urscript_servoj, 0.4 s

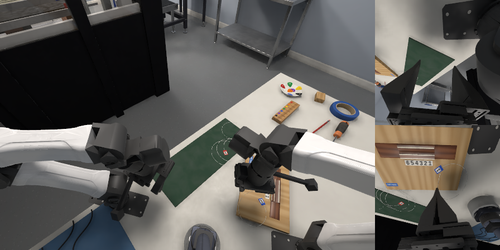R joints 60 -11 123 66 88 -38, 176 -144 83, -1 5 -100, -99 -14 0, 0. L joints 69 -47 142 69 104 50, 110 193 80, 33 -17 -93, 31 95 -6, 75. Camera -85 20 642, 63 16 -76, 25 -97 0
servoj([1.0462, -0.1980, 2.1465, 1.1536, 1.5398, -0.6690]) # right
rq_move(255) # right
servoj([1.2082, -0.8211, 2.4709, 1.2070, 1.8176, 0.8702]) # left
rq_move(0) # left

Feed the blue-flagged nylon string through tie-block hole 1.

servoj([1.0094, -0.0984, 2.2360, 0.9658, 1.5382, -0.7077]) # right
servoj([1.1978, -0.8211, 2.4709, 1.2070, 1.8111, 0.8640]) # left
